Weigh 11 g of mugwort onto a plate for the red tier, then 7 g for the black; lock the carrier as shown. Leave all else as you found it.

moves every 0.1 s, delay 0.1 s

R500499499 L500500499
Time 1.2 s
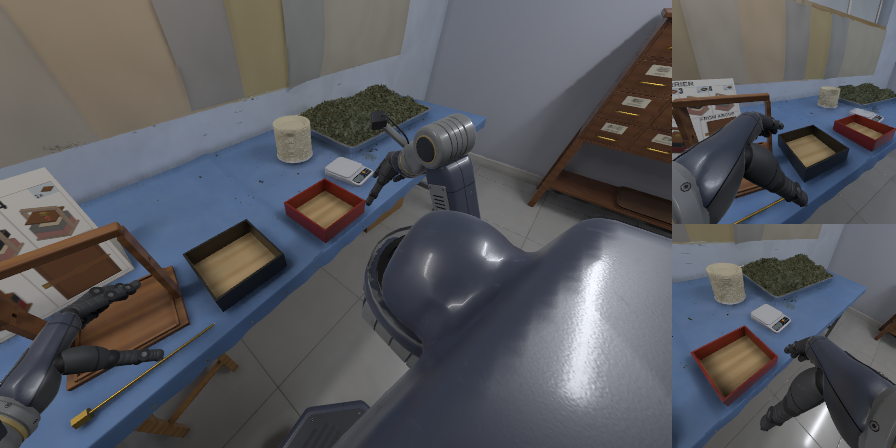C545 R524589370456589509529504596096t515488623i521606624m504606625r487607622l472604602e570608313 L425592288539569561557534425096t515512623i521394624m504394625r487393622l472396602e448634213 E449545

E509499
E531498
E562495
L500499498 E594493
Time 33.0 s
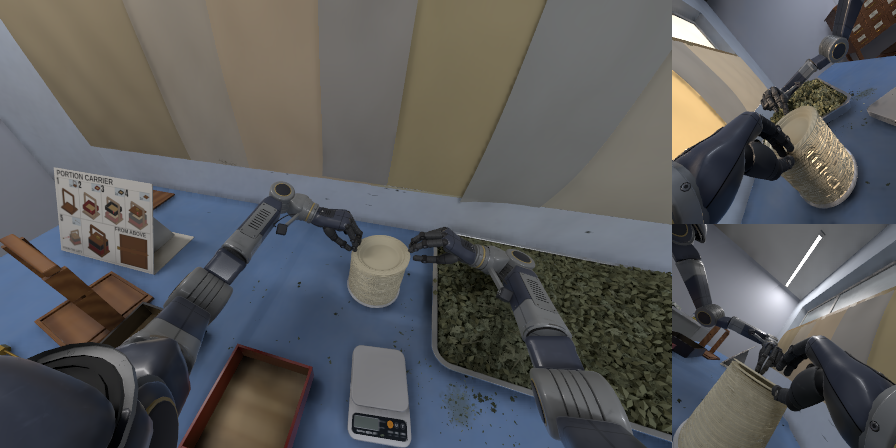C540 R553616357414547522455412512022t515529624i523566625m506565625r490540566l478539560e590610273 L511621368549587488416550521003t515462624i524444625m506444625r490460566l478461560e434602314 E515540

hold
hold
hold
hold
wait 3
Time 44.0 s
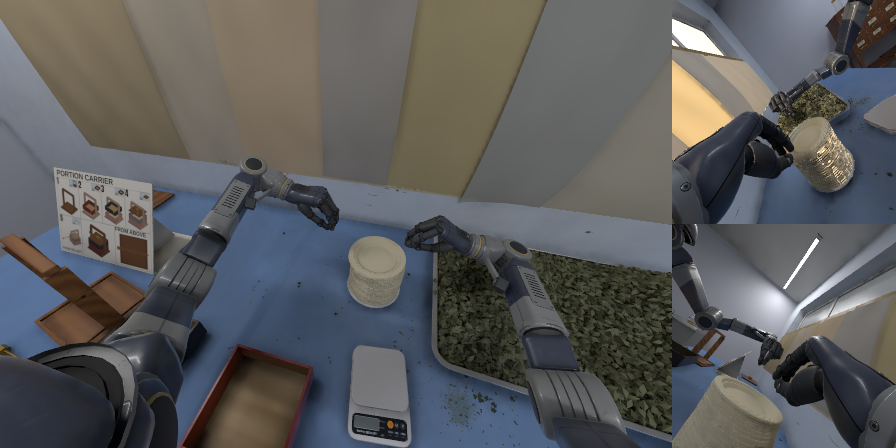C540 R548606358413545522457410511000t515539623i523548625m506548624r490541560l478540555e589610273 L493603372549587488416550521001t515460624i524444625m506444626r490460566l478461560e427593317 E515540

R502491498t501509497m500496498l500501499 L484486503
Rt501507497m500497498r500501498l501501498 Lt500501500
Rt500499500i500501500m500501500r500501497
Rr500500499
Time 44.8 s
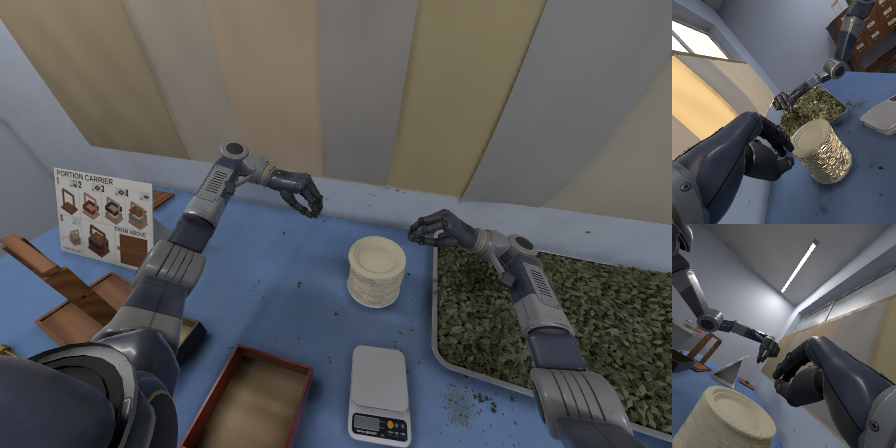C540 R549601358412543522459410511000t515539623i524549625m506549624r490542558l478540553e590610273 L484596374549587488416550521004t515463624i524444625m506444626r490460566l478461560e424587318 E515540

Rt502513495i498493497m500494497r500501499l500501499
Rt501507498i499496498m500497498r500501497l501501498
Rt500499500i499500500m500501500
Ri499500500r500500499l500500499 L502501498
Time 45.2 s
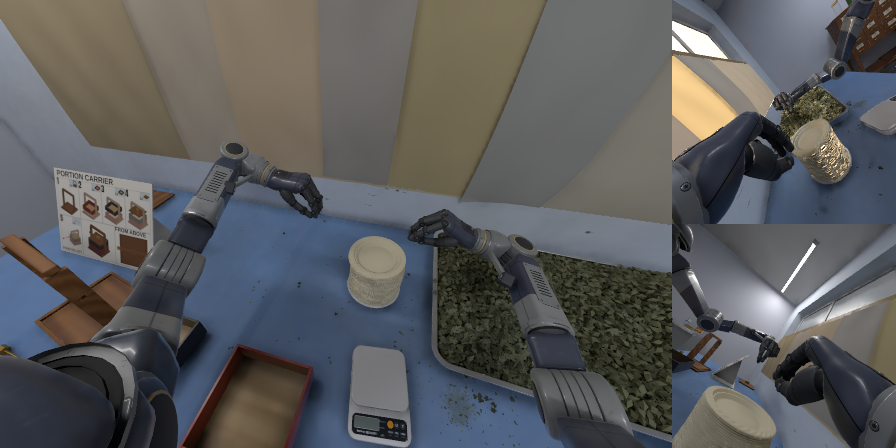C540 R549601358412543522459410511000t515541623i523548625m507547624r490542558l478541553e590610273 L484596374549587488416550521004t515463624i524444625m506444626r490460566l478461560e424587318 E515540

R502503498500500499500t500497501i500502501m500503501r500500501l500500501 L513509494
R504507496499500497500t500494501i500505500m500510501r500499504l501498503 L528520489
R505509495499500495500t500490501i501512500m500511501r500498508l501498505 L536525487
R505510495499500495500i501514501m500513501l500499503 L537526486e511519496
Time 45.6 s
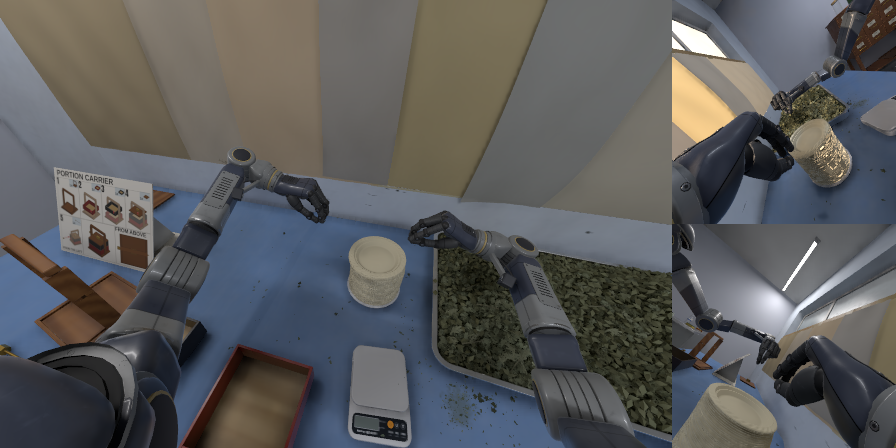C540 R550603358413545522457411511000t515537624i523551626m506552625r490542559l479541553e591610273 L490601372549587488416550521004t515463624i524444625m506444626r490460566l478461560e426591317 E515540

R505510496499500495500i501512500l500500502 L535525487500501500500e511516495
R505510496499500495500m500505500r500500502l500500502 L531524488e512514497
R504510496499500495500 L521519491
R503510496498500495500l500500502 L510514495
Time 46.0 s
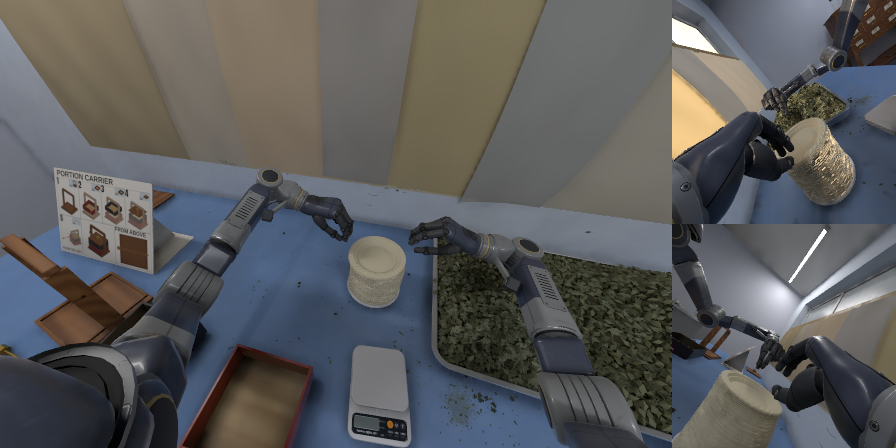C540 R552608356417552521450414513021t515529624i524565625m506565626r490540565l479539557e592610272 L506612367548587487416550521004t515463624i524444625m506444626r490460566l478461560e431599315 E515540

R501508496499500495500 L504512498
R499507498499500496500 L503511498
R497507499499500497500 L502509498
R495506500500500498500 L501506499
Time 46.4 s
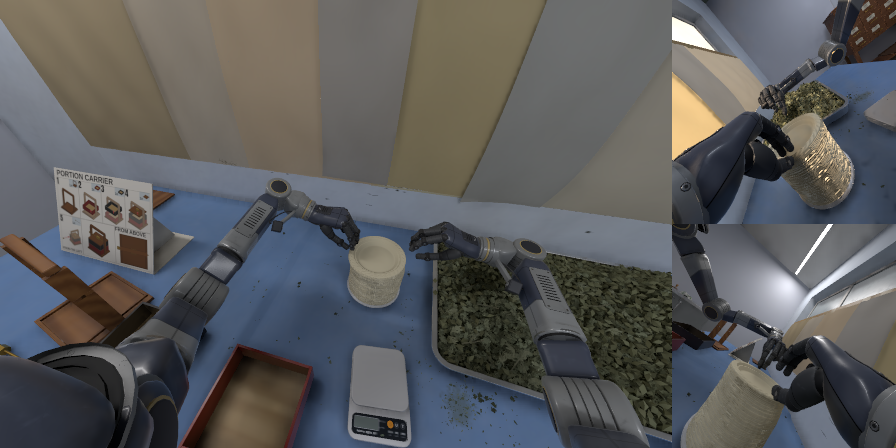C540 R553612355421558520444418514022t515529624i524566625m506565625r490540566l478539559e593610271 L509618366548587487416550521004t515463624i524444625m506444626r490460566l478461560e432602314 E515540

R495506500500500498500 L500504499
R495506500499500497500 L499504499
R496504499 Lm500501499
hold
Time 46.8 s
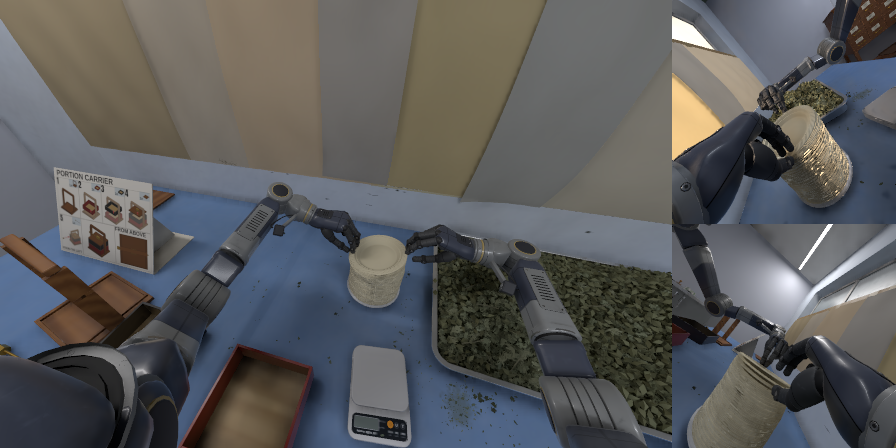C540 R551616356423561519441421515022t515529624i524566625m506565625r490540566l478539559e592610271 L509621366548587487416550521004t515463624i524444625m506444626r490460566l478461560e433603313 E515540

hold
hold
R500499499
hold
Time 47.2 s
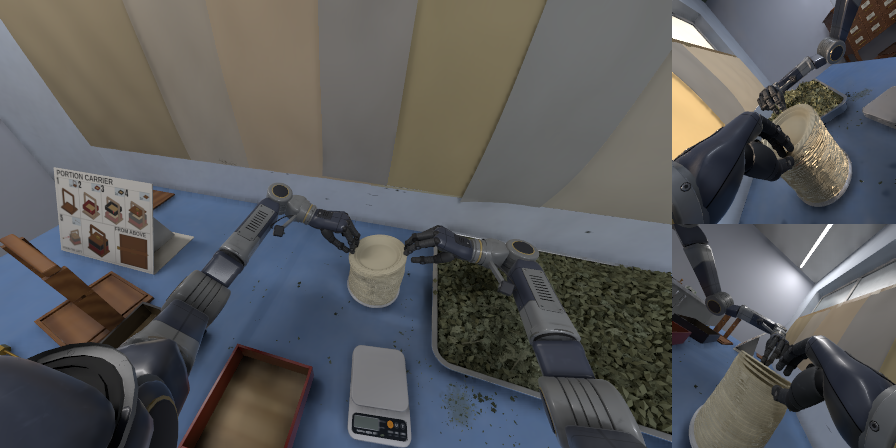C540 R550616356423561519441421515022t515529624i524566625m506565625r490540566l478539559e592610271 L509621366548587487416550521003t515463624i524444625m506445625r490460566l478461560e433603313 E515540

Lm500499501
hold
hold
hold
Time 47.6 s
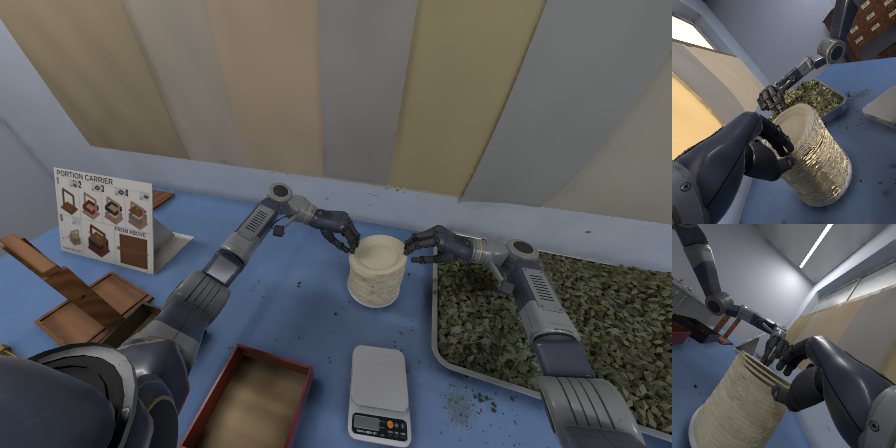C540 R550616356423561519441421515022t515529624i524566625m506565625r490540566l478539559e592610271 L509621366548587487416550521003t515463624i524444625m506444625r490460566l478461560e433603313 E515540

hold
hold
hold
hold
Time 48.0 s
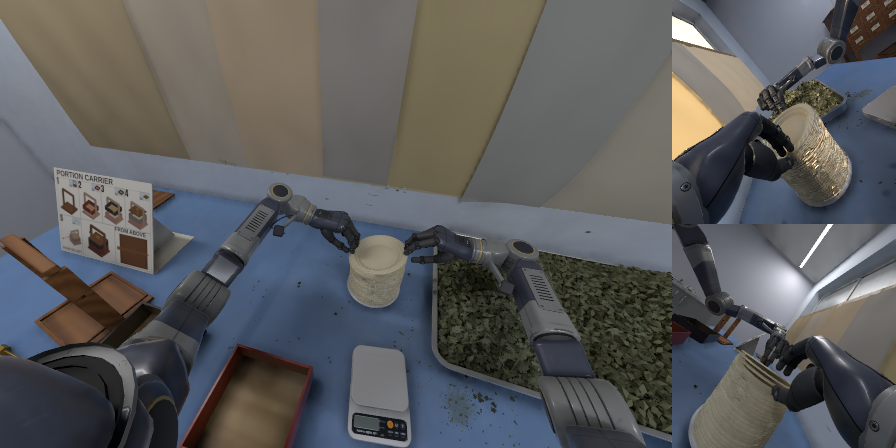C540 R550616356423561519441421515022t515529624i524566625m506565625r490540566l478539559e592610271 L509621366548587487416550521004t515463624i524444625m506444626r490460566l478461560e433603313 E515540

hold
hold
Lm500501500
hold
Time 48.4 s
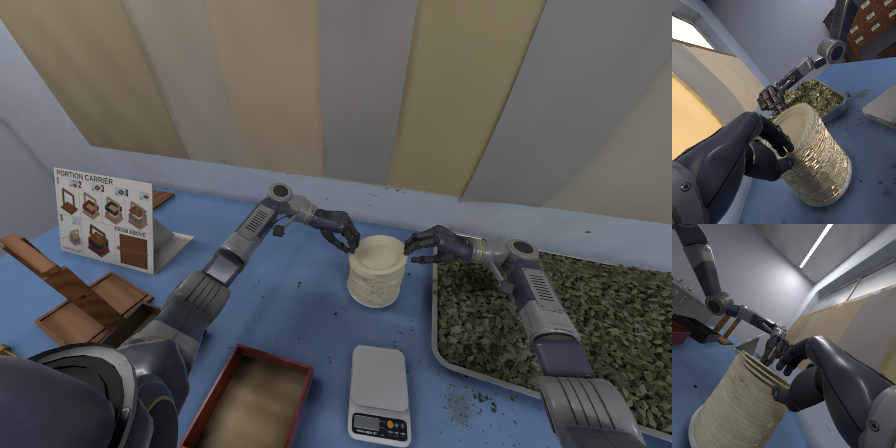C540 R550616356423561519441421515022t515529624i524566625m506565625r490540566l478539559e592610271 L509621366548587487416550521004t515463624i524444625m506444626r490460566l478461560e433603313 E515540

hold
hold
hold
hold
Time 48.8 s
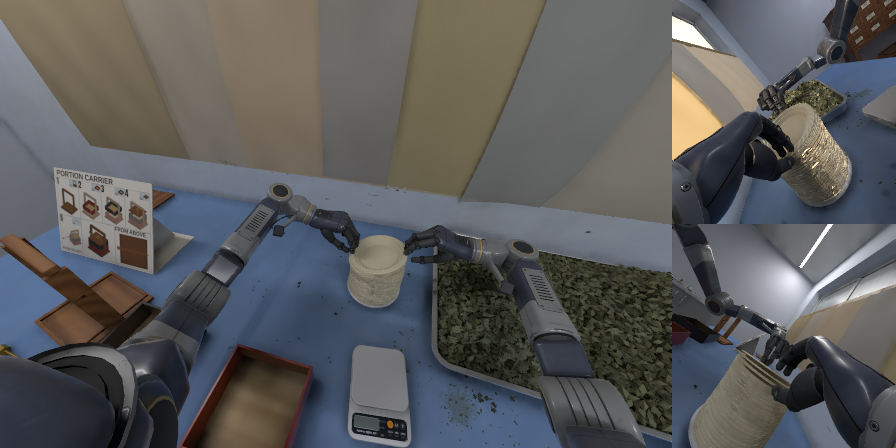C540 R550616356423561519441421515022t515529624i524566625m506565625r490540566l478539559e592610271 L509621366548587487416550521003t515463624i524444625m506445626r490460566l478461560e433603313 E515540

Lm500499499
hold
Lm500499500
hold
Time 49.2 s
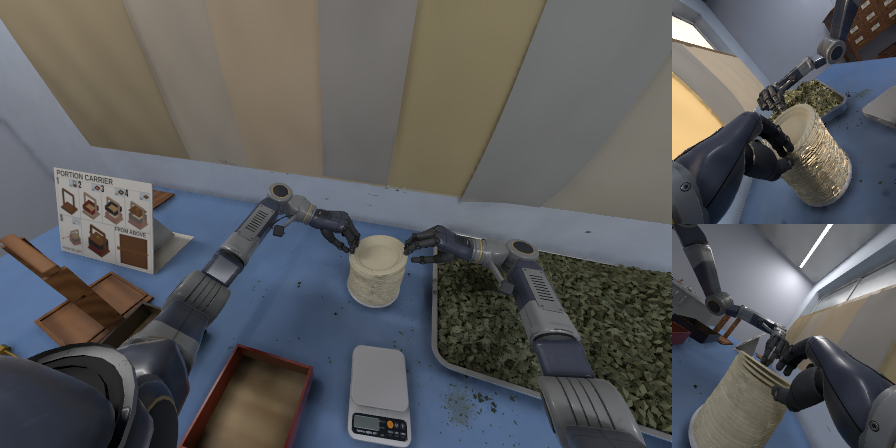C540 R550616356423561519441421515022t515529624i524566625m506565625r490540566l478539559e592610271 L509621366548587487416550521003t515463624i524444625m506444625r490460566l478461560e433603313 E515540

hold
hold
hold
Lm500501500
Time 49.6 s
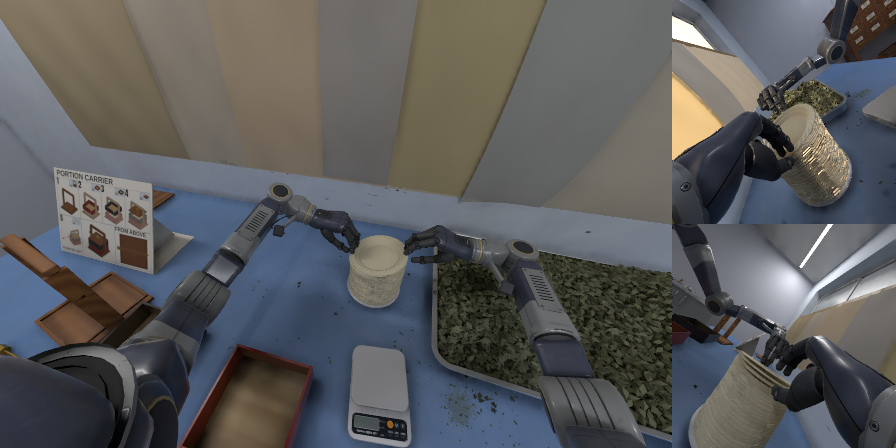C540 R550616356423561519441421515022t515529624i524566625m506565625r490540566l478539559e592610271 L509621366548587487416550521004t515463624i524444625m506444625r490460566l478461560e433603313 E515540

hold
hold
hold
hold
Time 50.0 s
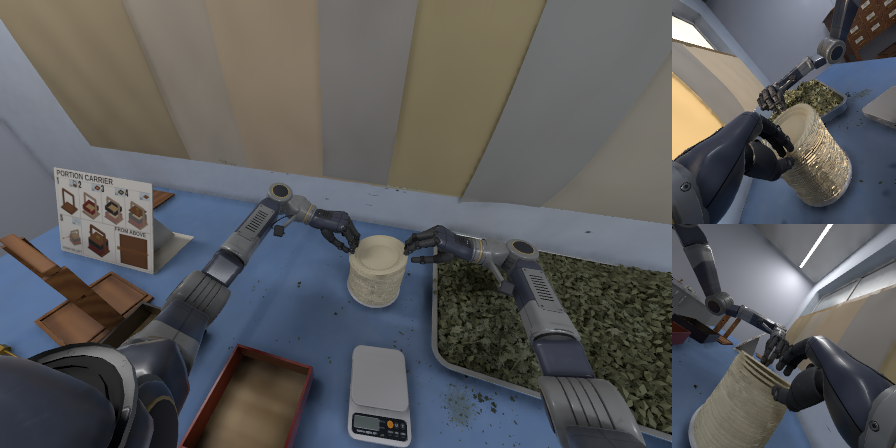C540 R550616356423561519441421515022t515529624i524566625m506565625r490540566l478539559e592610271 L509621366548587487416550521003t515463624i524444625m506444625r490460566l478461560e433603313 E515540

hold
hold
Lm500499500
hold
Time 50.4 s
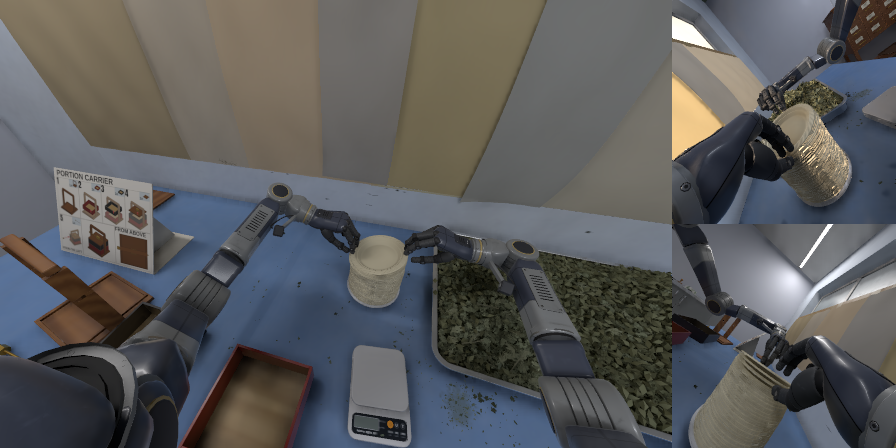C540 R550616356423561519441421515022t515529624i524566625m506565625r490540566l478539559e592610271 L509621366548587487416550521003t515463624i524444625m506445625r490460566l478461560e433603313 E515540

hold
Lm500500501
hold
hold
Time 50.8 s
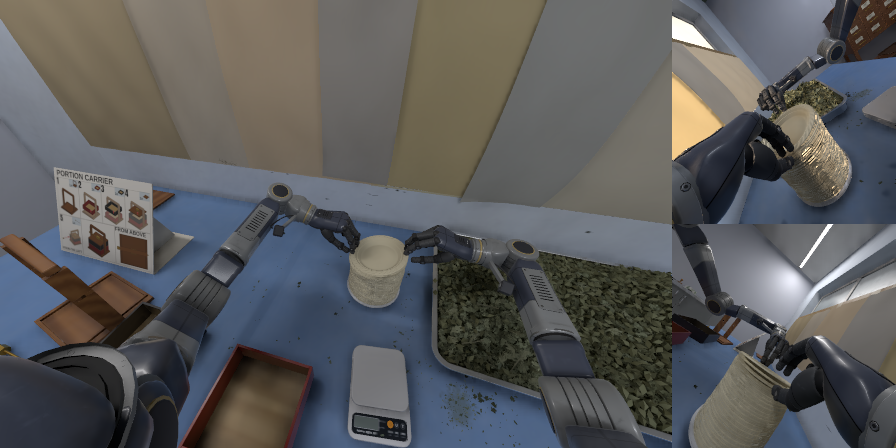C540 R550616356423561519441421515022t515529624i524566625m506565625r490540566l478539559e592610271 L509621366548587487416550521004t515463624i524444625m506444625r490460566l478461560e433603313 E515540

hold
hold
hold
Lm500500499
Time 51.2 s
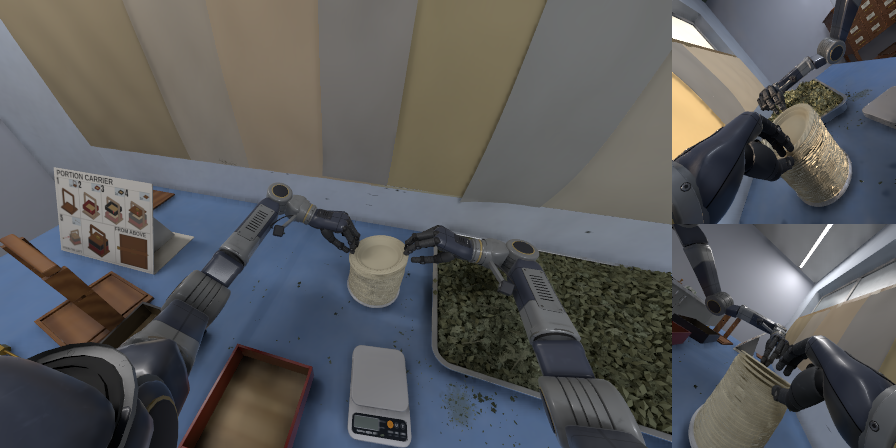C540 R550616356423561519441421515022t515529624i524566625m506565625r490540566l478539559e592610271 L509621366548587487416550521003t515463624i524444625m506444626r490460566l478461560e433603313 E515540

hold
hold
hold
hold
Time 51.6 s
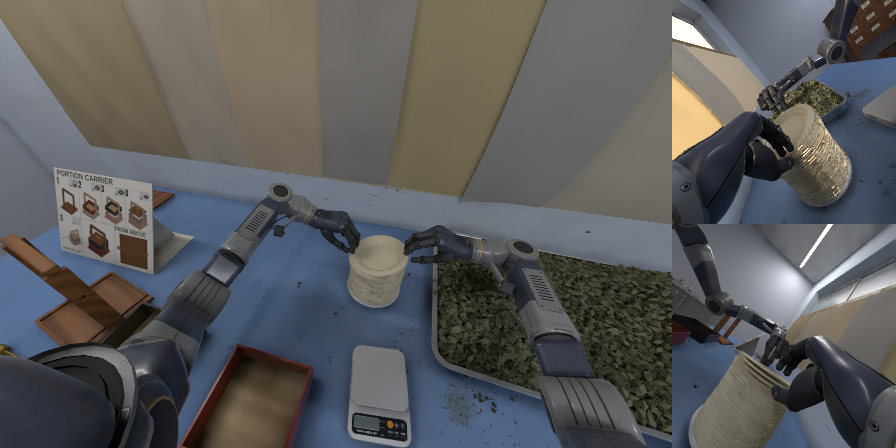C540 R550616356423561519441421515022t515529624i524566625m506565625r490540566l478539559e592610271 L509621366548587487416550521003t515463624i524444625m506444625r490460566l478461560e433603313 E515540

hold
Lm500500501
hold
hold
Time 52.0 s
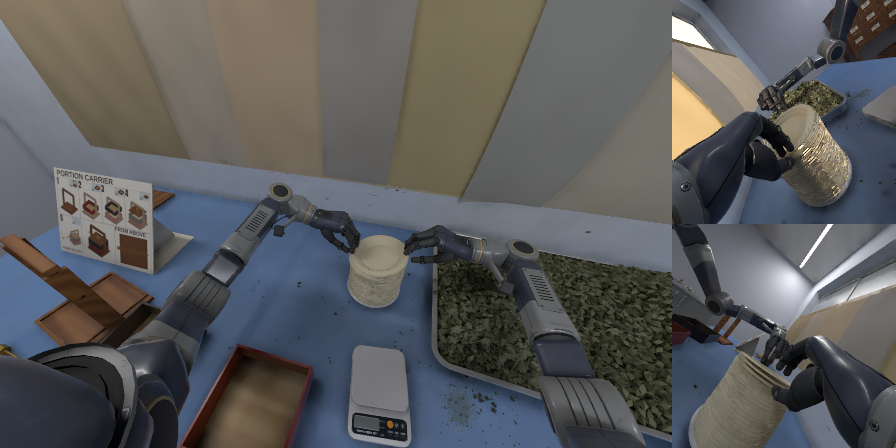C540 R550616356423561519441421515022t515529624i524566625m506565625r490540566l478539559e592610271 L509621366548587487416550521003t515463624i524444625m506444625r490460566l478461560e433603313 E515540

hold
hold
hold
hold
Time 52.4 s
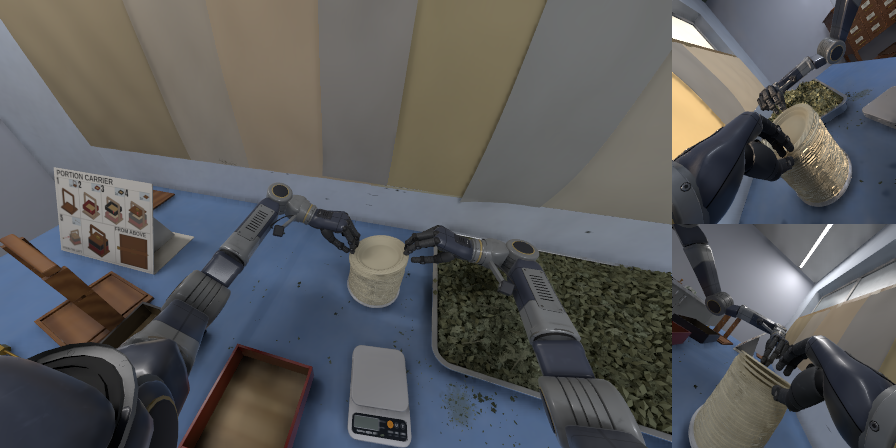C540 R550616356423561519441421515022t515529624i524566625m506565625r490540566l478539559e592610271 L509621366548587487416550521003t515463624i524444625m506444626r490460566l478461560e433603313 E515540

hold
Lm500500499
hold
hold
hold
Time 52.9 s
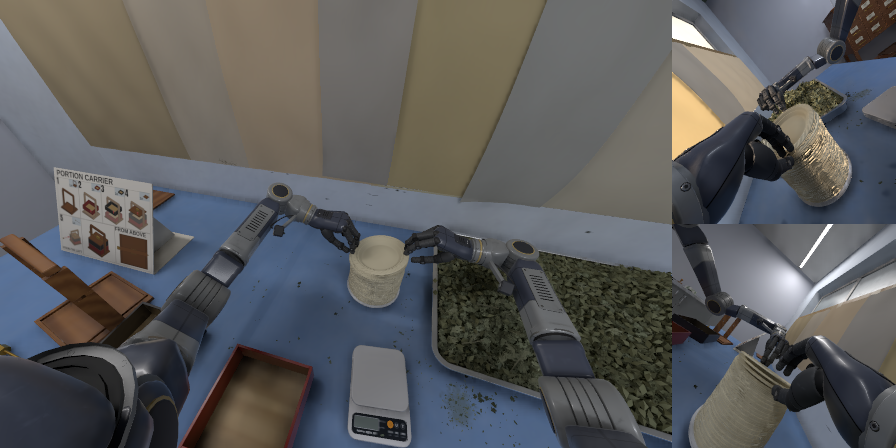C540 R550616356423561519441421515022t515529624i524566625m506565625r490540566l478539559e592610271 L509621366548587487416550521003t515463624i524444625m506444625r490460566l478461560e433603313 E515540

Lm500500501
hold
hold
hold
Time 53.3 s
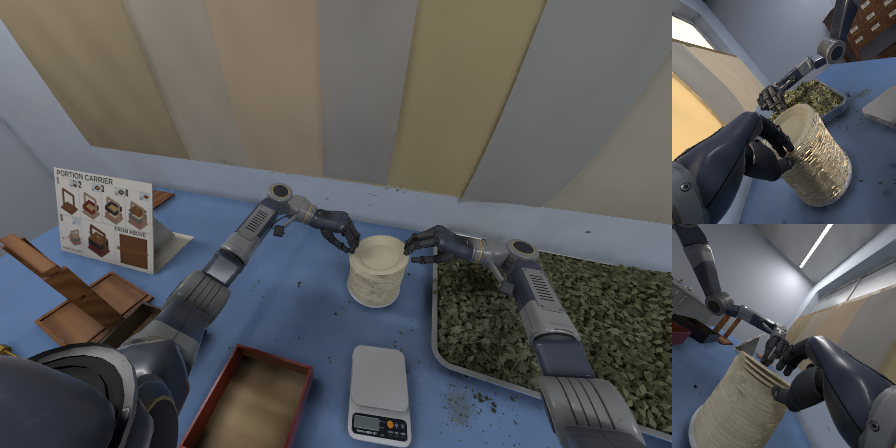C540 R550616356423561519441421515022t515529624i524566625m506565625r490540566l478539559e592610271 L509621366548587487416550521003t515463624i524444625m506444625r490460566l478461560e433603313 E515540

hold
hold
hold
hold
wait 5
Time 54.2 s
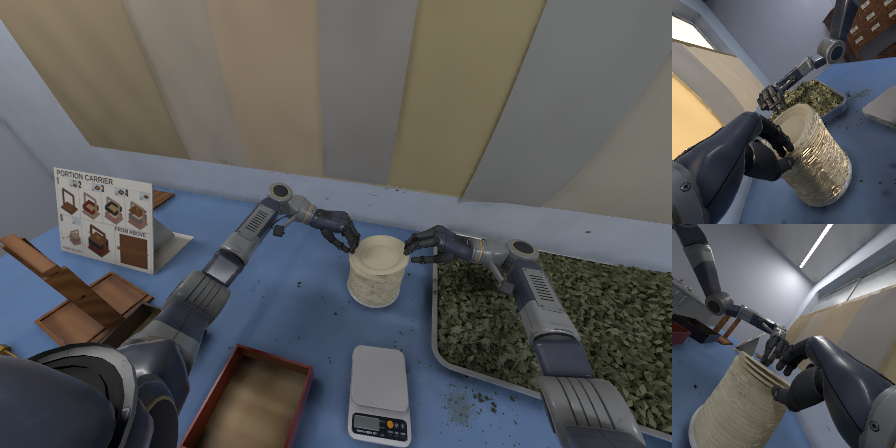C540 R550616356423561519441421515022t515529624i524566625m506565625r490540566l478539559e592610271 L509621366548587487416550521003t515463624i524444625m506444626r490460566l478461560e433603313 E515540

hold
hold
Lm500500499
hold
hold
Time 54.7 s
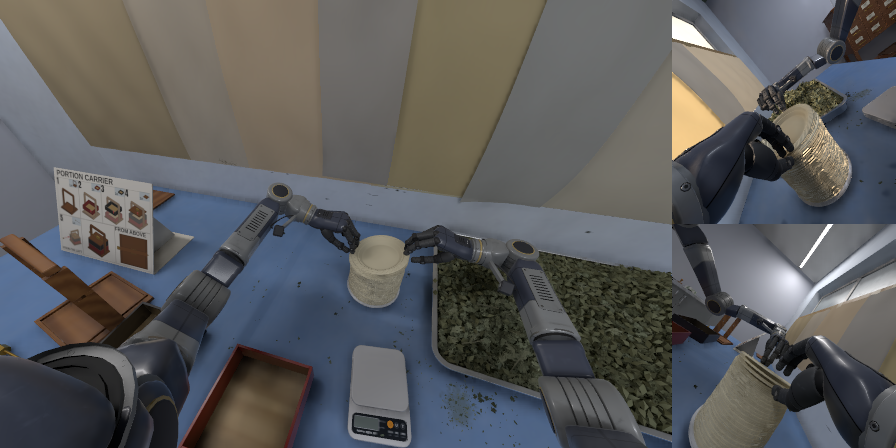C540 R550616356423561519441421515022t515529624i524566625m506565625r490540566l478539559e592610271 L509621366548587487416550521003t515463624i524444625m506444625r490460566l478461560e433603313 E515540

hold
Lm500500501
hold
hold
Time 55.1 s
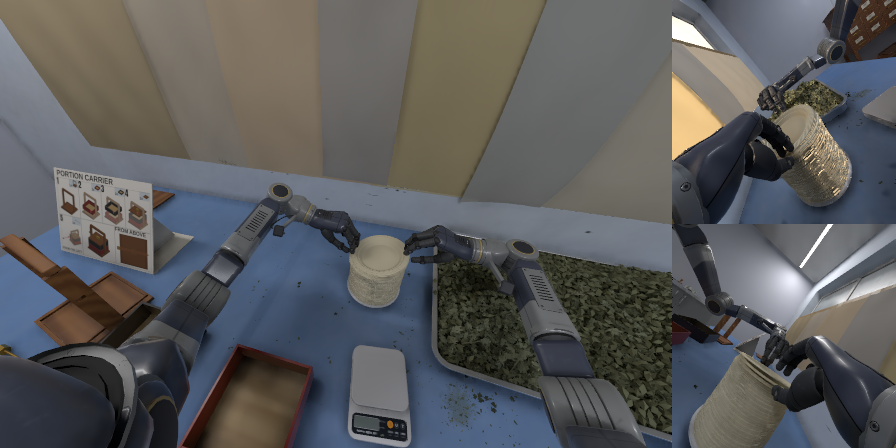C540 R550616356423561519441421515022t515529624i524566625m506565625r490540566l478539559e592610271 L509621366548587487416550521003t515463624i524444625m506444625r490460566l478461560e433603313 E515540

hold
hold
hold
hold
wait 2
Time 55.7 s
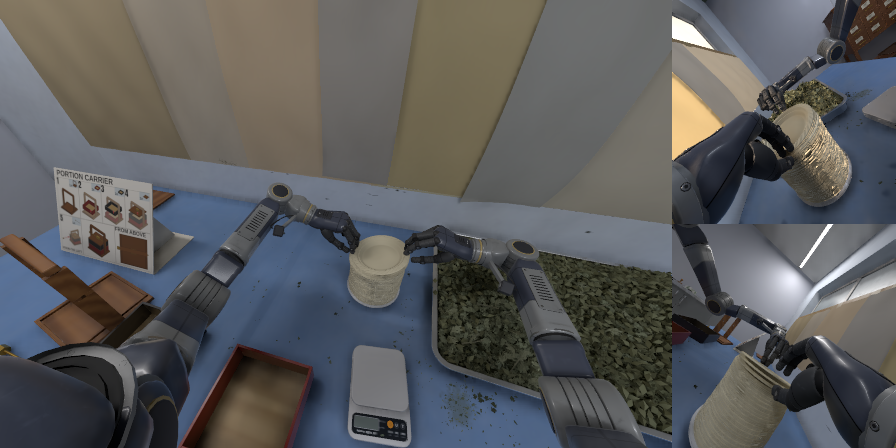C540 R550616356423561519441421515022t515529624i524566625m506565625r490540566l478539559e592610271 L509621366548587487416550521003t515463624i524444625m506444626r490460566l478461560e433603313 E515540

hold
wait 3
Lm500500499
hold
hold
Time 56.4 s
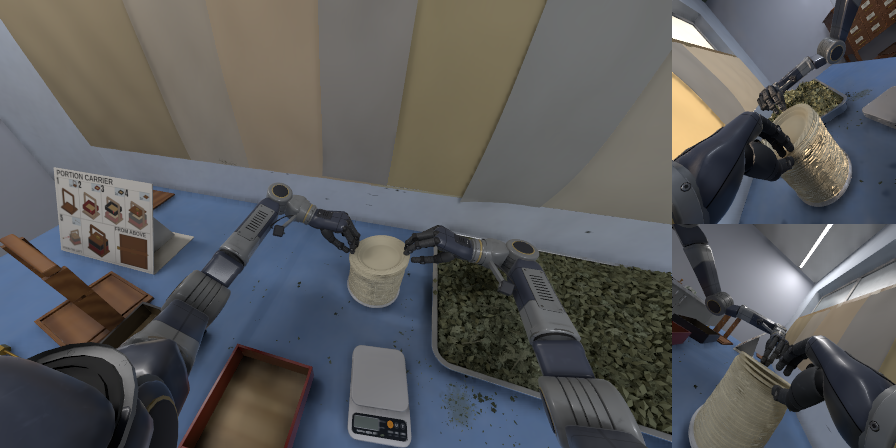C540 R550616356423561519441421515022t515529624i524566625m506565625r490540566l478539559e592610271 L509621366548587487416550521003t515463624i524444625m506444625r490460566l478461560e433603313 E515540

hold
Lm500500501
R497497499
R495495500
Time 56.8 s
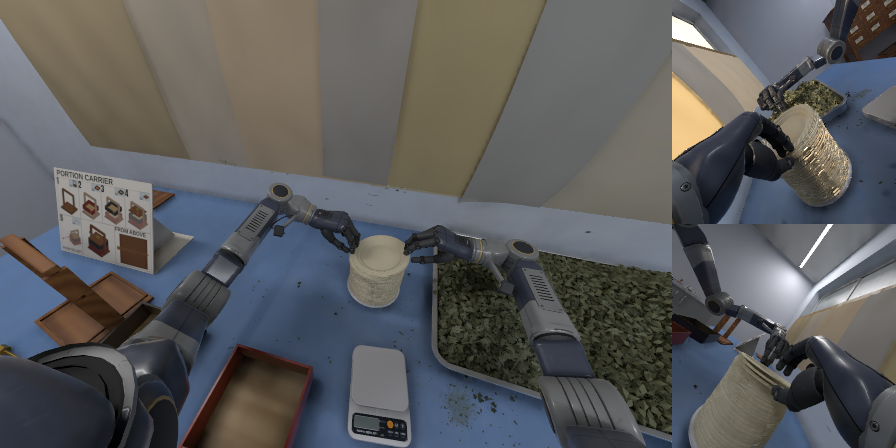C540 R550616356423561519441421515022t515529624i524566625m506565625r490540566l478539559e592610271 L509621366548587487416550521003t515463624i524444625m506444625r490460566l478461560e433603313 E515540

R495495500
R495496500
R495498500
R495499500
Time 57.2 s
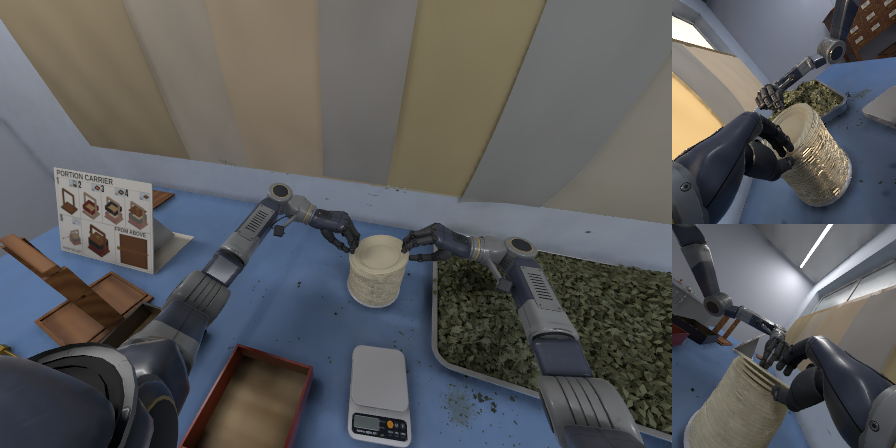C540 R548614356423561519441421515022t515528624i524566625m506565625r490540566l478539559e592610271 L509621366548587487416550521003t515463624i524444625m506444625r490460566l478461560e433603313 E515540

R495499500
R496499500
hold
hold
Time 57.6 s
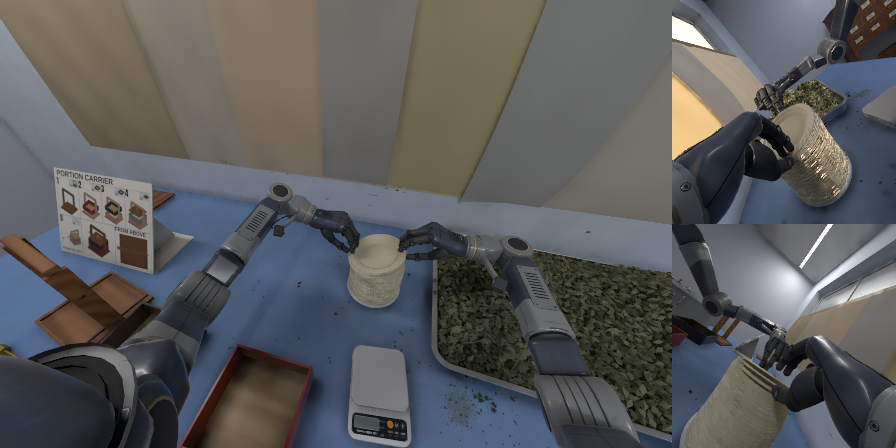C540 R546614357423561519441421515022t515528624i524566625m506565625r490540566l478539559e591611272 L509621366548587487416550521003t515463624i524444625m506444625r490460566l478461560e433603313 E515540

Lt500499500
hold
hold
hold
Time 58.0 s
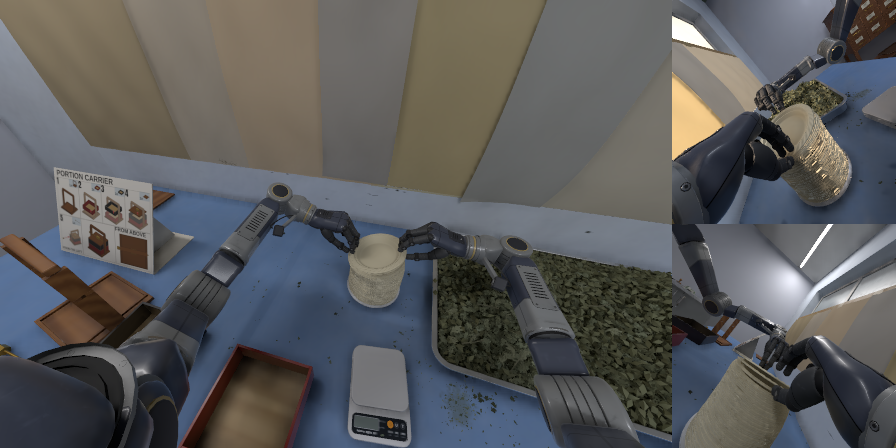C540 R546614357423561519441421515022t515528624i524566625m506565625r490540566l478539559e591610272 L509621366548587487416550521003t515462624i524444625m506444626r490460566l478461560e433603313 E515540

hold
R500499499502500505500
R501499498503500510500
R501500498503500512500t500500501
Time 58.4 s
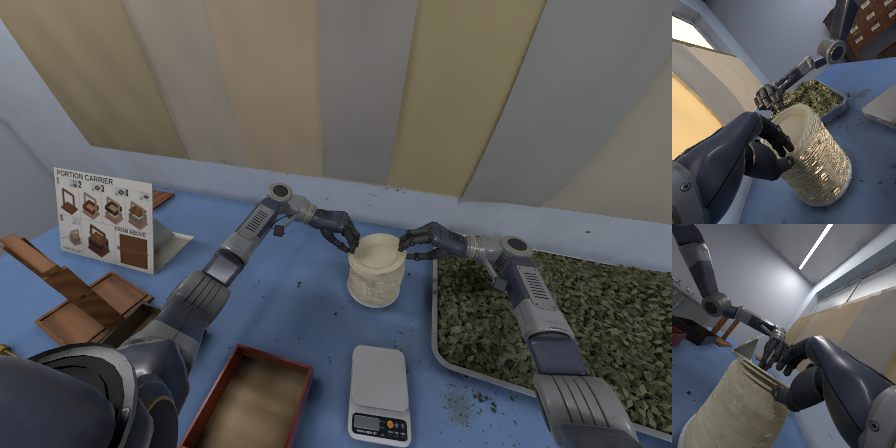C540 R547614357422559520443419514022t515528624i524566625m506565625r490540566l478539559e590611272 L509621366548587487416550521003t515462624i524444625m506444626r490460566l478461560e433603313 E515540

R500499499503500511500
R500499499503500511500 Lt501500500
R499499499502500510500
R496499499
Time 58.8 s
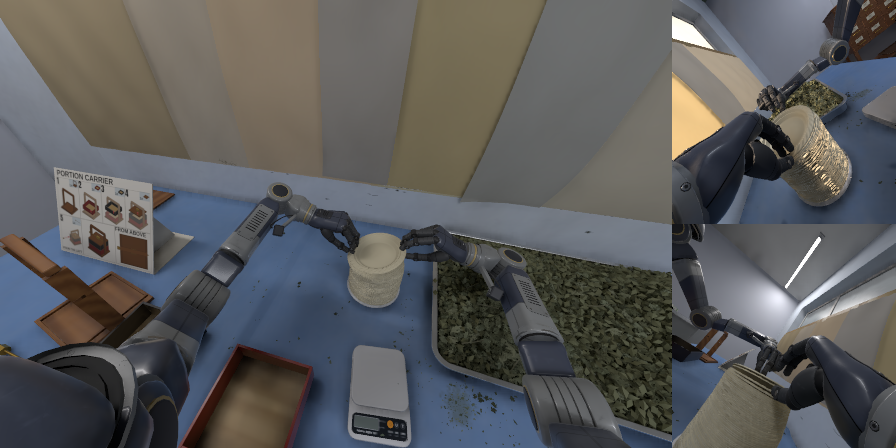C540 R547613357413543522458410511022t515528625i524566625m506565625r490540566l478539559e587613272 L509621366548587487416550521003t515462624i524444625m506444626r490460566l478461560e433603313 E515540

R494498500t500500499e500498502 L501499498
R493497500e501497502 Lt500498500
R493497501501500500500 Lt500496499
Lt500494499
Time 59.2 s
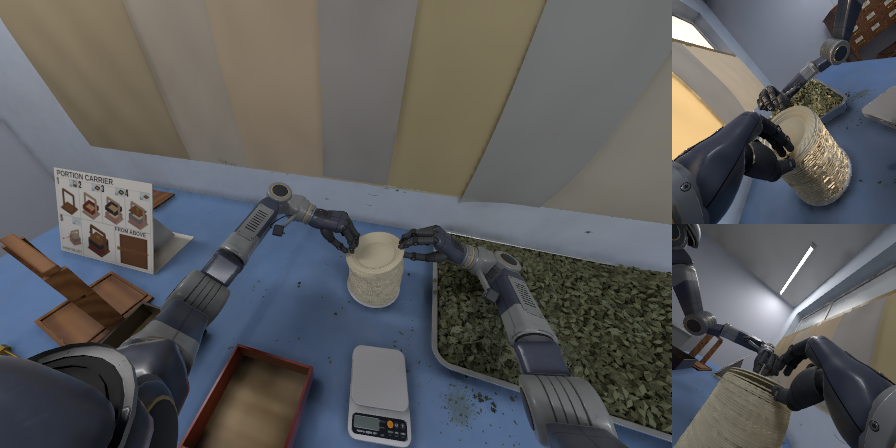C540 R545612357411539523462408510022t515528624i524566625m506565625r490540566l478539559e586613272 L509621366548587487416550521007t515467625i524444625m506444626r490460566l478461560e433603313 E515540

Lt500492498
Lt501490498
Lt501489497
Lt501488497
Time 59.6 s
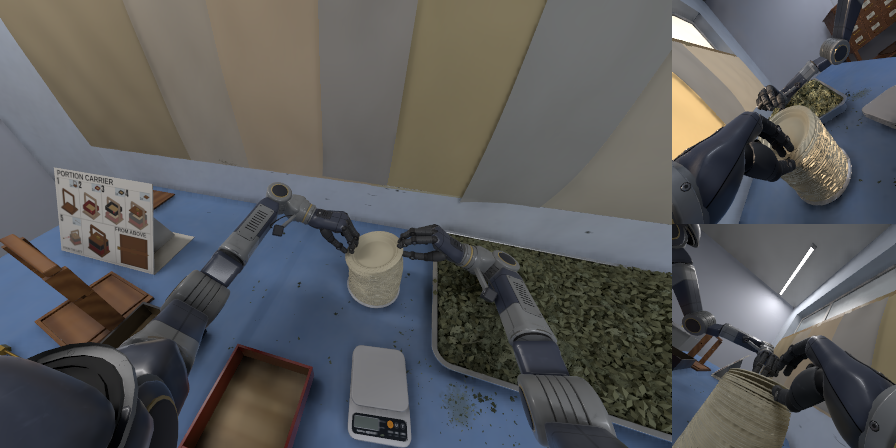C540 R545612358411539523462408509022t515528624i524566625m506565625r490540566l478539559e586613273 L509621366548587487416549521008t515468626i524444625m506444626r490460566l478461560e433603313 E515540

hold
Lt501487496
Rt501498501m500499500 Lt501487496
Ri500495500m500495500 L503499498t501487496
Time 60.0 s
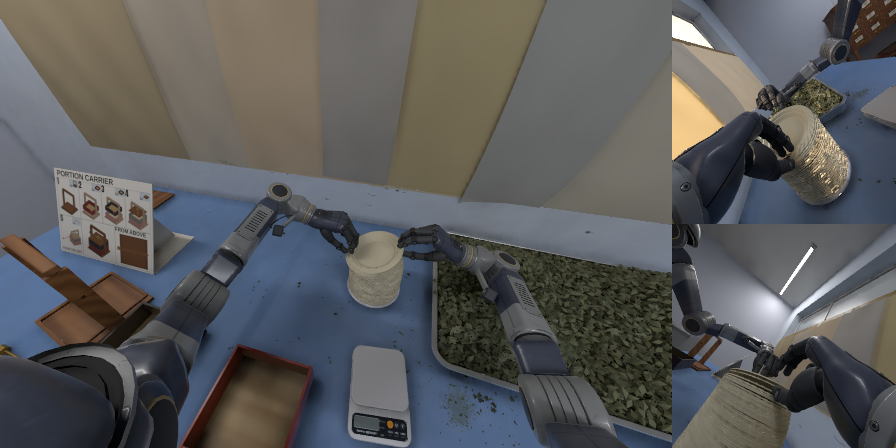C540 R545612358411539523462408510022t515528624i524566625m506565625r490540566l478539559e586613273 L509621366548587488416549521007t515466625i524444625m506444626r490460566l478461560e432603313 E515540

R496501499 Lt501487496
R496502499i500495500m500495500 Lt501487496
R497502499i500495500m500495500 Lt501486496
R497502499i500495500m500495500 Lt502486495
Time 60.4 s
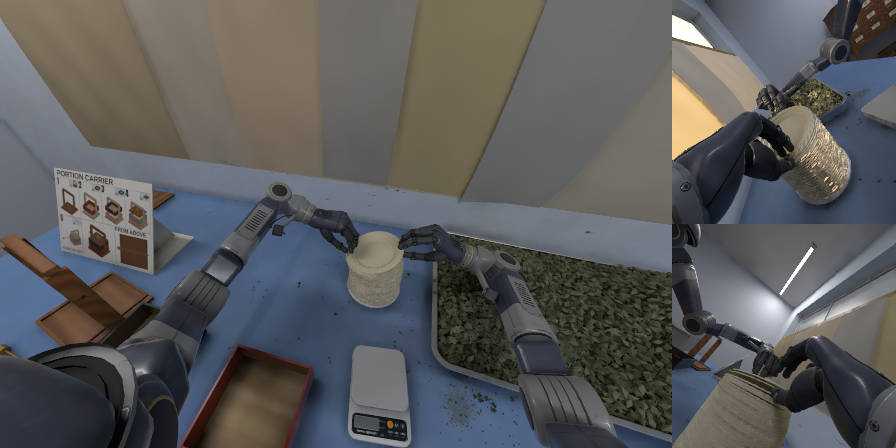C540 R545612357411539523462408510021t515525625i524561625m506560625r490540566l478539559e586613273 L509621366548587488416549521005t515465625i524444625m506444626r490460566l478461560e432603313 E515540

Ri500495500m500495500 Lt502486495
R496501499i500495500m500495500
R496502499i500495500m500495500
Rt501507499i499499499m500499499 Lt501487496
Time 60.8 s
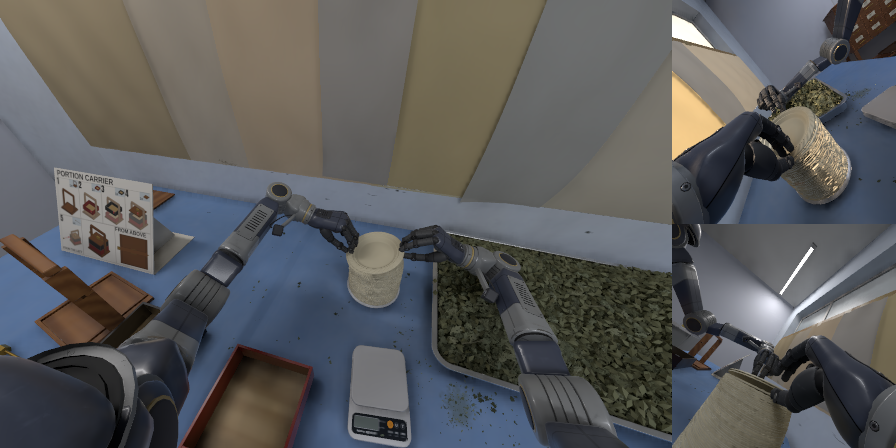C540 R546613357411539523462408510016t515524625i524555626m506554626r490540566l478539559e586613273 L509621366548587488416549521003t515462624i524444625m506444626r490460566l478461560e432603313 E515540

R496501499t501513497i499498498m500498498r500500499l501500499
Rt502518496i498496498m499496497r500500497l501500497
Rt502518495i499495498m499494497
Rr500500497l501500497
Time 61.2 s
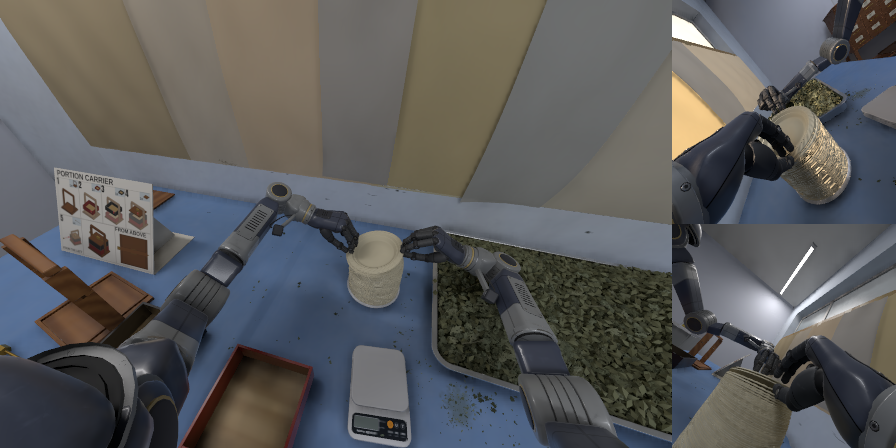C540 R546613357411539523462408510002t515534623i523551624m506550624r490540565l479539558e586613273 L509621366548587488416549521003t515463624i524444625m506444626r490460566l478461560e432603313 E515540

Rr500500497l500500498
Rr500500497l500500498
Rr500500497l500500498 Lm500500499
Rr500500497l500501498
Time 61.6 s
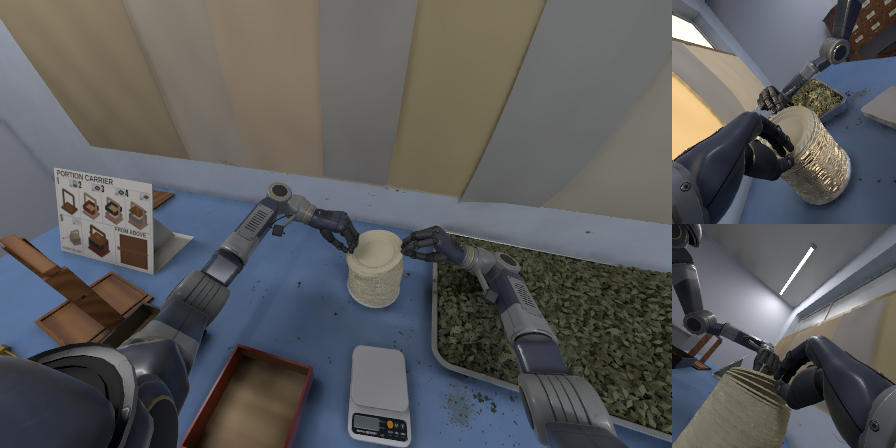C540 R546613357411539523462408509000t514538622i523549623m506551624r490540561l479539555e586613273 L509621366548587487416549521004t515463625i524444625m506444626r490460566l478461560e432603313 E515540

Rl500501498
Rt502511497i499496499m500493497r500501498l500501498
hold
Rl500501499 L502496498t501486495
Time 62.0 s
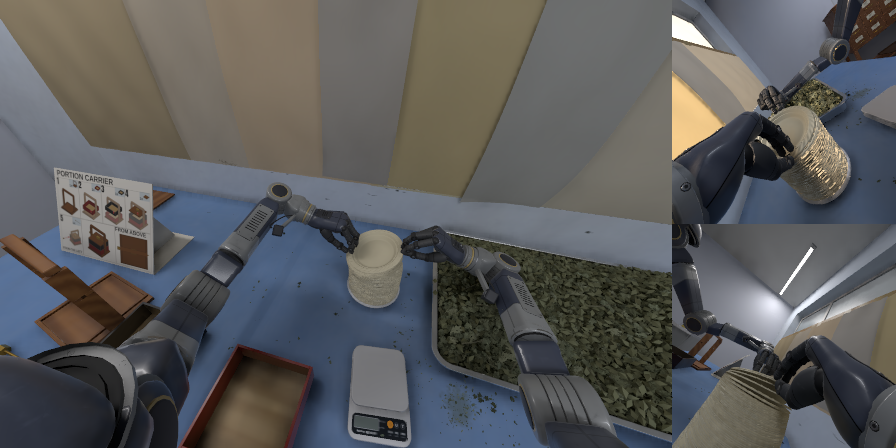C540 R546613357411539523462408509000t514538622i523548623m506551624r490540558l479540552e586613273 L509621366548587487416549521004t515463625i524444625m506444625r490460566l478461560e432603313 E515540

R495500499m499493497r499501499 L498489499
R496497498t502512496i499497499m499492496 L492480501
R498490498500500501500m499492497r500501499 L481474503m500501500
R500484498500500502500 L471471505m500503500
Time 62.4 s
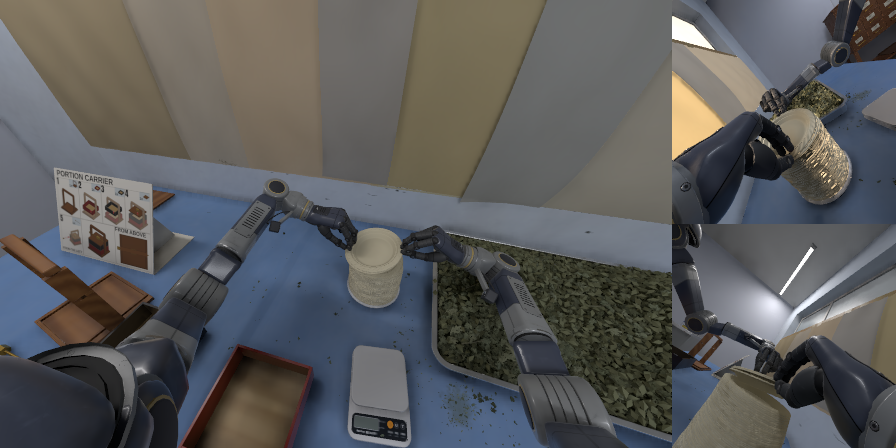C540 R545613357411539523462408509000t514538623i522547623m506549624r490541557l478541551e586613272 L506617367548587487416550521002t515460624i524444625m506442626r490460566l478461560e431602314 E515540

R503481498501500502500i499495499r500502499 L465469508t500502501e486480506
R504479498501500502500 L463468509t499508503m500501500e486476507
R504479498500500503500t502511496i499494498 L462468509t499509503e490476506
R504481498m500496497 L466471507e492477506
